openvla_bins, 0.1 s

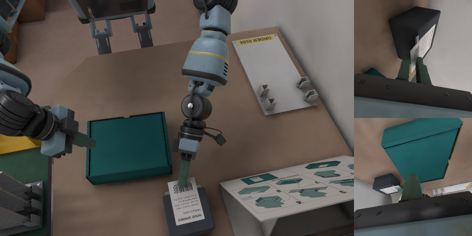R -228 67 687, 50 37 78, -13 -86 49, 0. L 15 175 729, -19 98 3, -12 0 -99, 14. Base. Camera 799, 0 -50 -87

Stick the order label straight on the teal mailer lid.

128 128 128 128 128 128 0 128 128 128 128 128 128 0 128 128 128
